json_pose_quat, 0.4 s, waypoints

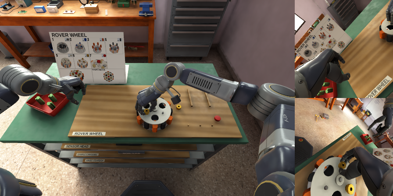R 453 4 96, 0 -1 -100, -23 97 -1, 18, tips 14 30 124, 24 64 125, 6 63 125, -10 40 61, -21 39 55. L 474 295 173, 0 0 -100, -96 26 0, 23, tips 15 -20 125, 15 -73 126, 6 -44 74, -10 -40 66, -21 -39 60. Base. Head 0 52. Camera 109 1 638, 61 0 -79, 0 -100 0
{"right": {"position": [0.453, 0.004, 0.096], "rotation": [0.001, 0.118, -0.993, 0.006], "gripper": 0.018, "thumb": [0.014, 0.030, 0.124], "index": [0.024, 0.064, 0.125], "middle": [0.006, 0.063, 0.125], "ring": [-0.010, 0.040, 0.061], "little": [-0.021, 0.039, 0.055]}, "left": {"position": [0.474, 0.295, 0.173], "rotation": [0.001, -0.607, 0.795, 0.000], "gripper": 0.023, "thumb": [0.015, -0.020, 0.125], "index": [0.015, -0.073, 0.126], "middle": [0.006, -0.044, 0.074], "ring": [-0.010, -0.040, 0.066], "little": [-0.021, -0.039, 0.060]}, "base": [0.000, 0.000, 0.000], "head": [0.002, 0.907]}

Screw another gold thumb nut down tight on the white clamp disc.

{"right": {"position": [0.452, 0.004, 0.097], "rotation": [0.001, -0.197, -0.980, 0.005], "gripper": 0.003, "thumb": [0.019, 0.050, 0.117], "index": [0.022, 0.051, 0.121], "middle": [0.006, 0.055, 0.122], "ring": [-0.010, 0.040, 0.058], "little": [-0.021, 0.041, 0.052]}, "left": {"position": [0.474, 0.296, 0.174], "index": [0.014, -0.073, 0.126], "middle": [0.006, -0.043, 0.074]}, "head": [0.003, 0.907]}
